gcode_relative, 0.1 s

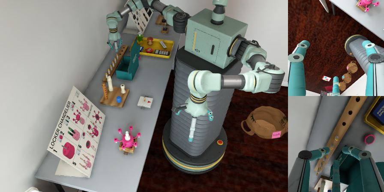R 196 -696 134, 0 1 -100, -46 89 1, 39, tips 0 -28 146, 24 14 146, -24 14 146. L 555 257 402, 0 0 -100, 0 -100 0, 142, tips 0 82 147, 71 -41 147, -71 -41 147. Base. Camera 1138 566 1236, -48 -50 -72, -70 71 -2

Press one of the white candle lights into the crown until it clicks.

T1 G91 G1 X-2.1 Y-2.0 Z-6.3
